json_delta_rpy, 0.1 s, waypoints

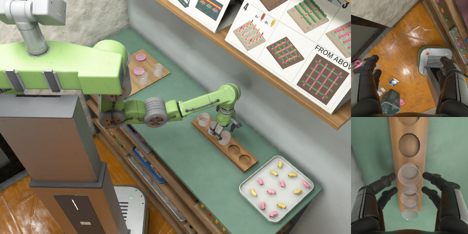R 172 -625 81, 0 -1 -100, -66 76 0, 55, tips 18 -35 147, 18 36 147, -18 36 147, -18 -36 147. L 316 368 67, 0 0 -100, 0 -100 0, 126, tips 18 74 147, 18 -74 147, -18 -74 147, -18 74 147. Base. Camera -760 -451 1333, 63 3 -78, 3 -100 -1

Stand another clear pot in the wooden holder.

{"right": {"position": {"x": 54.1, "y": 51.2, "z": 16.3}, "rotation": {"roll": 0.4, "pitch": -0.1, "yaw": 0.7}, "grip": 0.43, "thumb": {"thumb_x": -0.2, "thumb_y": -0.4, "thumb_z": -0.2}, "index": {"index_x": 0.0, "index_y": 0.0, "index_z": 0.1}, "middle": {"middle_x": 0.0, "middle_y": 0.5, "middle_z": 0.1}, "ring": {"ring_x": 0.0, "ring_y": 0.0, "ring_z": 0.1}}, "left": {"position": {"x": 0.9, "y": 1.1, "z": -0.8}, "rotation": {"roll": -0.1, "pitch": 0.0, "yaw": 0.0}}, "base": {"forward": 0.4, "left": -0.3, "turn_left": 0.1}}
